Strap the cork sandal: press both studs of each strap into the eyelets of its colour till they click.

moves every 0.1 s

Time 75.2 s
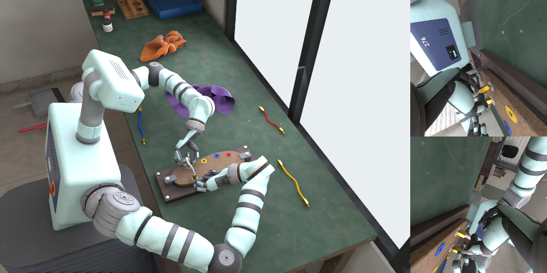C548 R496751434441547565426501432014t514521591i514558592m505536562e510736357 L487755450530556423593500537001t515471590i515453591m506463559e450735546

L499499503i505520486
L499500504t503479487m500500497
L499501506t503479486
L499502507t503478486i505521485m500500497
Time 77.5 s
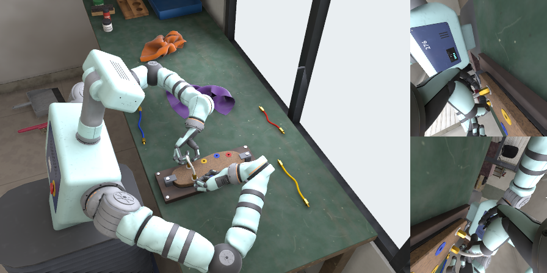C548 R496751434441547565426501432014t514521591i514558592m505536562e510736357 L486755453530556423593500537011t515477591i514444591m506463562e448735548

L492483515t499503500
L493483514
L495486510
L497491505
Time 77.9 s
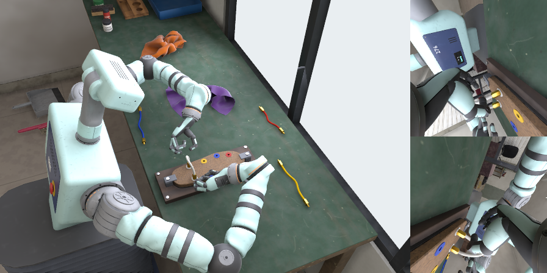C548 R496751434441547565426501432014t514521591i514558592m505536562e510736357 L484749459530556423593500537015t514480591i514442591m506463562e444731552

hold
hold
hold
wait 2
R499497500 L498495502
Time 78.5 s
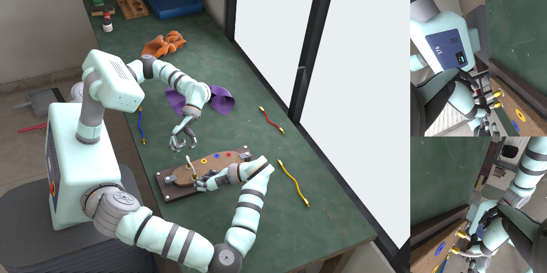C548 R496751434441547565426501432014t514521591i514558592m505536562e510736357 L484748460530556423593500537015t514480591i514442591m506463563e444731552

R501495498 L497490506
R503491496 L495479512500501499500
R505486493 L496470518501504498500
R508479491499501500500 L503467523503509494500
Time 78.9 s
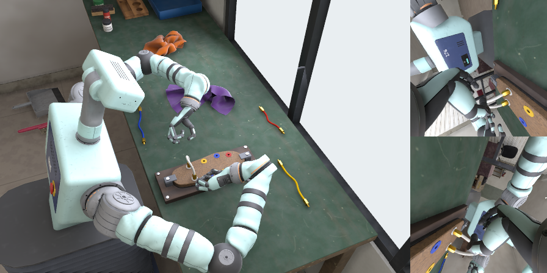C548 R498747433441547565426501432014t514521591i514558592m505536562e510733356 L482740465529556423594498534015t514480591i514442591m506463563e442726554

R511473490498503499500 L511469524505515490500
R513469491496505498500 L518473524507520486500
R515466493495507498500 L523476523508523483500
R516465495493510497500 L525479523508525482500
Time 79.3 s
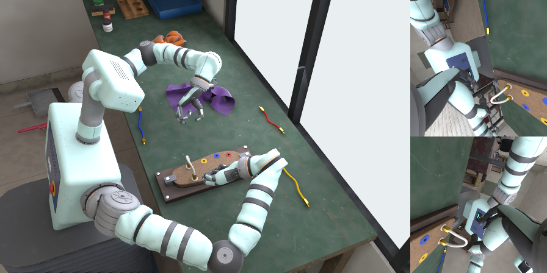C548 R503737429446551566422499437014t514521591i514558592m505536562e510725355 L488730474520558421597480511015t514480591i514442591m506463563e447713550

R516464498491513496500 L525481523508525482500
R516464500490514495500 L525483523509525482500
R517466500490515495500 L525485524509524482500
R518469501489516495500 L525488524509524482500
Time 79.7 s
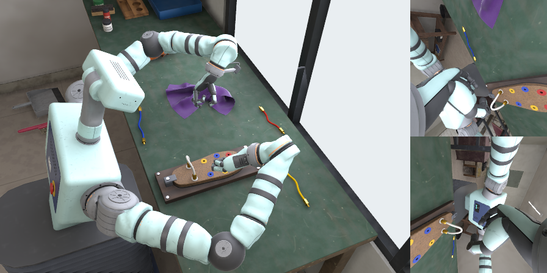C548 R513720428465565567410497456014t514521591i514558591m505536562e510716356 L501722486505564423583454467015t514480591i514442591m506463563e452696540

R519472501489516495500 L525491524509525482500
R518476501489516495500 L525494525509525482500
R517480501490515495500 L525498525509525481500
R513484501492512496500 L525502525509525481500
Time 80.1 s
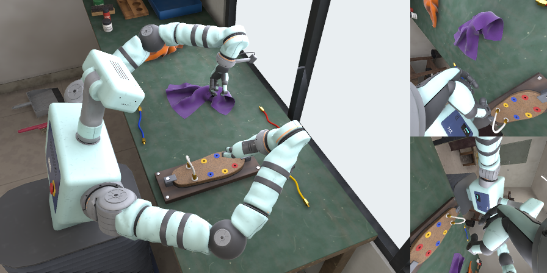C548 R522710428485578561402498479014t514521591i514558591m505536562e511707359 L512719497496573431550442436015t514480591i514442591m506463563e454684530

R509489501494509497500 L526506525509525481500
R505493501496506498500 L526510525509524481500
R502496501 L525514525509524481500
L525517526509525481500
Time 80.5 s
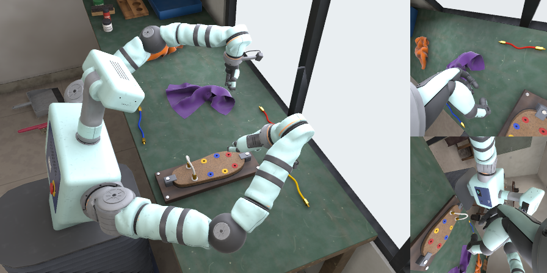C548 R526707428493582557401500488014t514521591i514558591m505536562e510704360 L522723506493581441512442419015t514480591i514442591m506463563e455686530

L525520526509525481500
L525524525509525481500
L525527525509525481500
L526529524509525481500
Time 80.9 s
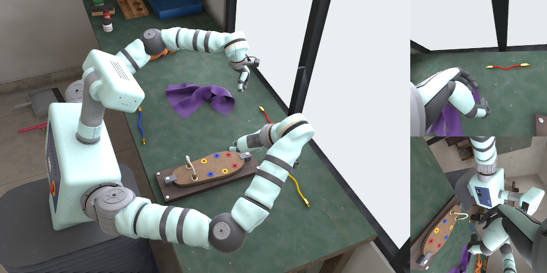C548 R526707428493582557401500488014t514521591i514558591m505536562e510704360 L534733517496589454466455417015t514480591i514442591m506463563e454693537

L526532525509525481500
L525534525508525481500
L525535525508524482500
L523534523508523483500
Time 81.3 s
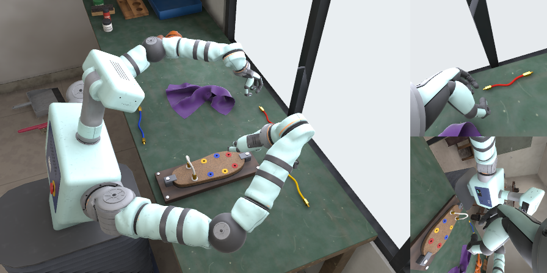C548 R526707428493582557401500488014t514521591i514558591m505536562e510704360 L546747528506593464429479433015t514480591i514442591m506463563e452707544

L520530519507520485500
L513521513504513489500
L506512507502507493500
L501505503
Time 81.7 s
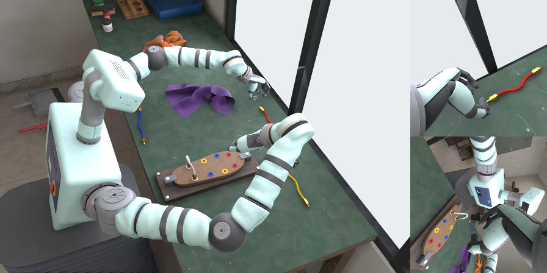C548 R526707428493582557401500488014t514521591i514558591m505536562e510704360 L554759536515594470412499453015t514480591i514442591m506463563e452717546

L499500500501501498500
hold
L499499499500500500500
hold
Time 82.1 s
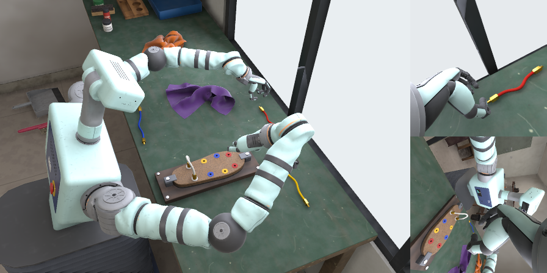C548 R526707428493582557401500488014t514521591i514558591m505536562e510704360 L555759536516594470411500454015t514480591i514442591m506463563e452717546

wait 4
L498498500
hold
hold
L498500498
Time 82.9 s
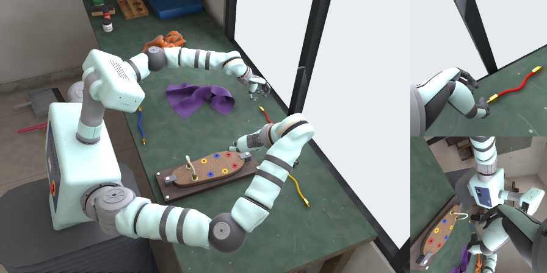C548 R526708428493582557401500488014t514521591i514558591m505536562e510704360 L555759536516594470411500454015t514480591i514442591m506463563e452717546

L499504497
L501510494
L502515492
L502518491
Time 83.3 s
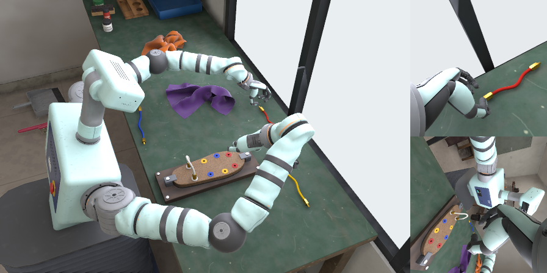C548 R526708428493582557401500488014t514521591i514558591m505536562e510704360 L555764534516594470411500454015t514480591i514442591m506463563e453719545

L502518491
L501514494
L500510496
L499505498
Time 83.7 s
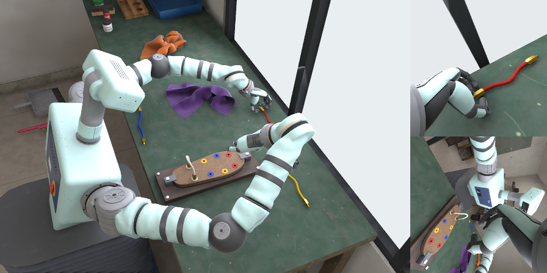C548 R526708428493582557401500488014t514521591i514558591m505536562e510704360 L557771531516594470411500454015t514480591i514442591m506463563e454723543

L499502499
hold
L498499499
Lt500497500i500503500
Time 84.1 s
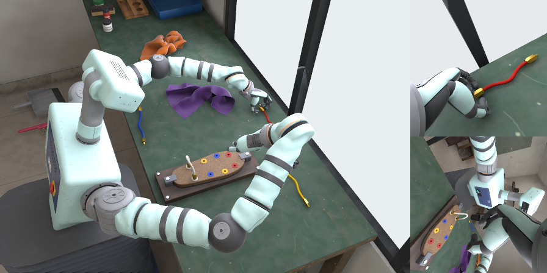C548 R526707428493582557401500488014t514521591i514558591m505536562e510704360 L557772531516594470411500454015t514480591i514442591m506463562e455723543

Lt500495500i500505500
hold
Li501505500
Li501505500
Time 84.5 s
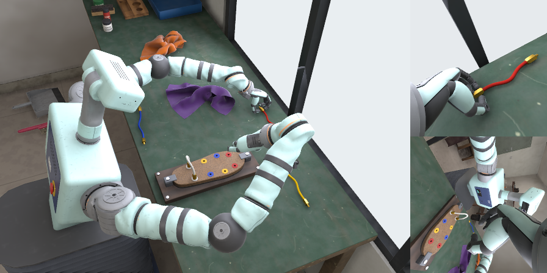C548 R526708428493582557401500488014t514521591i514558591m505536562e510704360 L557772531516594470411500454007t514475591i515447592m506463562e455723543

Lt500498499i500505500
Lt501498500i500499500
Lt501497500
Lt500500499i500503499
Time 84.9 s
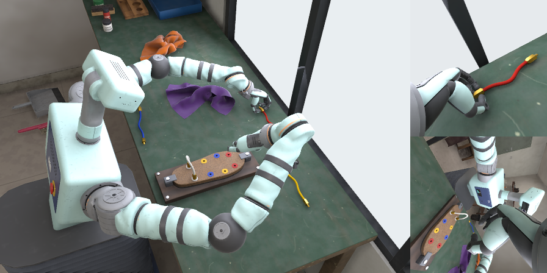C548 R526708428493582557401500488014t514521591i514558591m505536562e510704360 L557772531516594470411500454005t515474591i515448592m506463562e455723543

Lt500495497i501508497m500500498
Lt501492495i502512494m500500497
Lt501490495
Lt501490495i502510495m500500497
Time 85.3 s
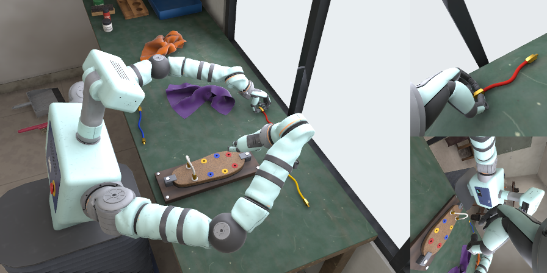C548 R526708428493582557401500488014t514521591i514558591m505536562e510704360 L557772531516594470411500454002t515472589i515451590m506463559e455724543

Lt501494498i501507498
Lt500497499i500503499m500500497
Lt500498499i500503499
Lm500500498
hold
Lm499500500
Lm500500501
Lm500500502
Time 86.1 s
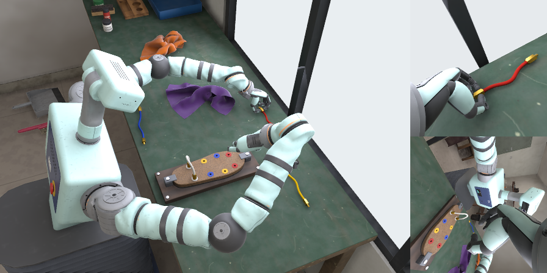C548 R526708428493582557401500488014t514521591i514558591m505536562e510704360 L557772531516594470411500454003t515473590i515451591m505463556e455723543

L498497499
L498494499
L498491500t501496499i501504499m500500501
L498485500
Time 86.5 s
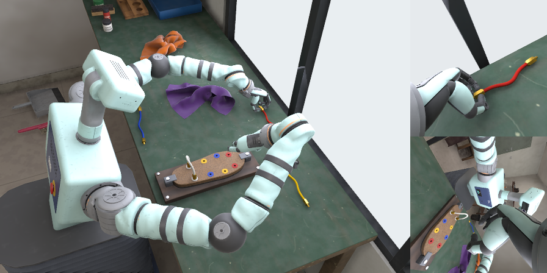C548 R526708428493582557401500488014t514521591i514558591m505536562e510704360 L557770531515594470411500454003t515473590i515451592m506463558e455723543

L498479499m500500499
L497473497
L495469495i500504498
L493464491499501500500m500500499
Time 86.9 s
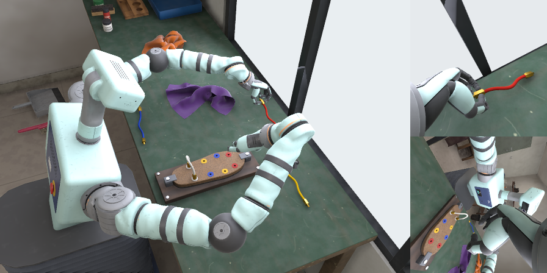C548 R526707428493582557401500488014t514521591i514558591m505536562e510704360 L556760530516594470411500454003t515473590i516452592m506463557e454717544

L491461487499503500500
L487461481499504500500
L484461477499504500500t500495498i501505497m500499499
L482462472498505499500t500494498i501506497m500499498
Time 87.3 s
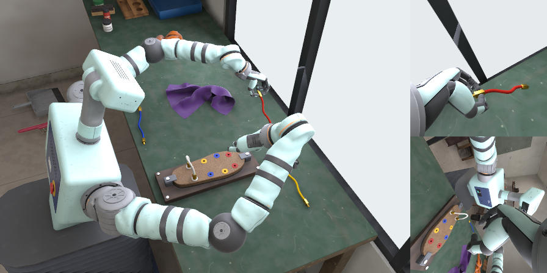C548 R526708428493582557401500488014t514521591i514558591m505536562e510704360 L551743522514594468409500458003t515473590i515452592m506463556e451708545

L479465468498506499500i501507497
L477468465498507500500t501493497
L476471463498508500500t501492497i501508496
L475473461498508500500t502490496i502508495
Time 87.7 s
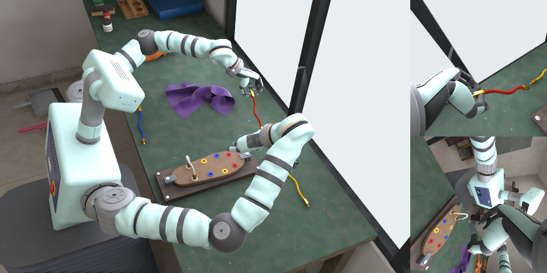C548 R526708428493582557401500488014t514521591i514558591m505536562e510704360 L541728505512593464405500469003t515473591i515452592m506462554e447700547

L474476460498508500500i502509495
L474479460498508500500t501489495i502510494e501494497
L475482460498508500500
L476485462498507500500t502488494i502511493
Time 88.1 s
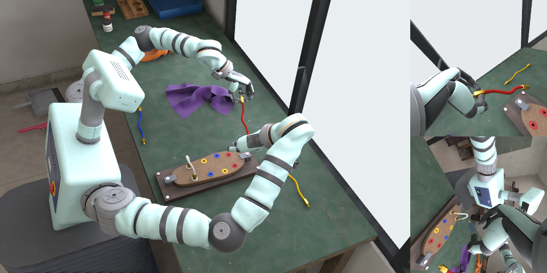C548 R526708428493582557401500488014t514521591i514558591m505536562e510704360 L530720488508592461402500480003t514473591i515452592m506462554e445696547

L478487466498506500500
L482490472498506500500
L485492477498505500500
L488494483499503500500t502487494i502512493m500500499
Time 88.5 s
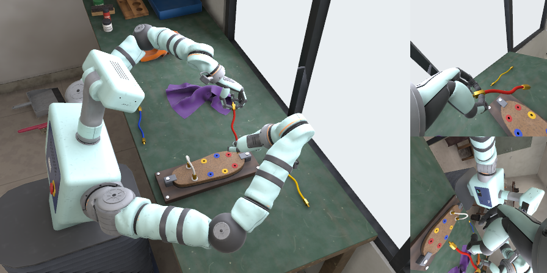C548 R526708428493582557401500488014t514521591i514558591m505536562e510704361 L523717477506591459401500486003t515473591i516452592m506462554e446693545

L491496489499502500500
L495497494499502500500
R498498500 L497498497
L498499498
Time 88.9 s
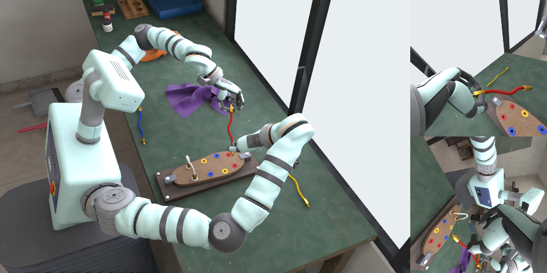C548 R526707428493582557401500488014t514521591i514558591m505536562e510704360 L521716473505591458401500489003t514473591i516452592m506462553e446693544

hold
hold
L498498501
hold
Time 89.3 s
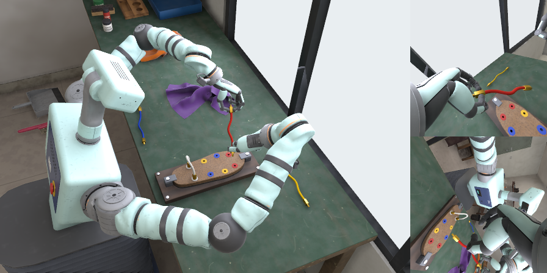C548 R526707428493582557401500488014t514521591i514558591m505536562e510704360 L521716473505591458401500489003t514473591i516452592m506462553e447693544

hold
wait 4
L499499501
hold
hold
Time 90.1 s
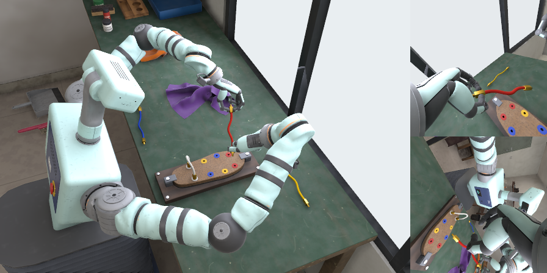C548 R526707428493582557401500488014t514521591i514558591m505536562e510704360 L521716474504591458401500489003t514473591i516452592m506462553e446693544

hold
hold
hold
R498501501501500501500t499495500i499505500
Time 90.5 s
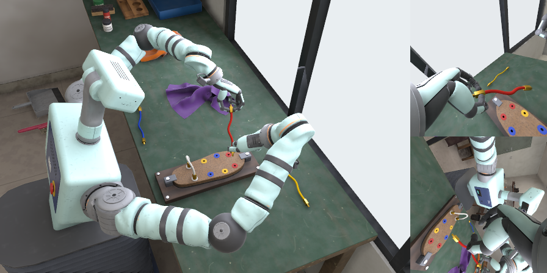C548 R526707428493582557401500488014t514521591i514558591m505536562e510704360 L521716474505591458401500489003t514473591i516452592m506462553e446693544

R498504503503500503500t499494500i499506500
R497510507507499507500 Lt504487493i502512492m500500499
R497517511510498510500
R497522513513498513500
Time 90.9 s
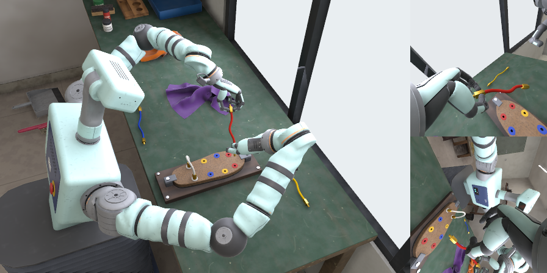C548 R525712431485575564401491487022t513515591i513564592m505536562e512711360 L521716474505591458401500489003t516473591i515452592m506462553e446693544

R497524515515497515500
R496525516515497515500
R495524516514498514500
R494521516512498511500
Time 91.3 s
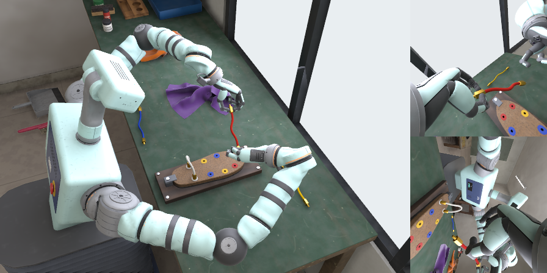C548 R524723438467554578406473479022t513515591i513564592m505536562e513726362 L521716474505591458401500489003t517473591i515452592m506462552e446693544

R493518517509499508500
R493513516505499505500 Lt501487494
R492508514t500503500i500497500
R493505511t501505500i501495500
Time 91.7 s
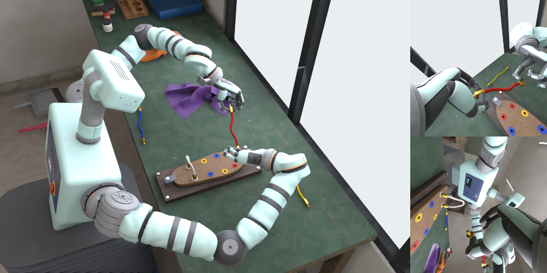C548 R522729445462544581409468474022t513515591i513564592m505536562e513734366 L521716474505591458401500489003t516473591i515452592m506462552e446693544

R494502508i501495500
R496500505i501495500
R497500503t500502500i500495500
Rt500502500i500495500
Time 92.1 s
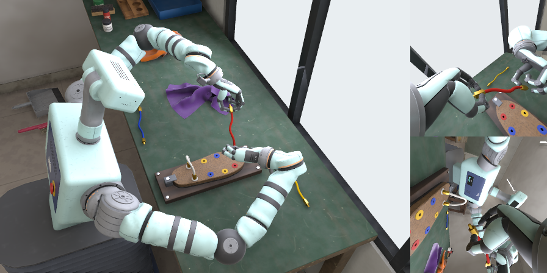C548 R520730448462544581409468475014t514520591i514557592m505536562e513735367 L521716474505591458401500489003t516473591i515452592m506462552e446693544

Rt500502500i500495500
Rt501503500i501495500
Rt501503500i501495500
Rt501504500i501495500
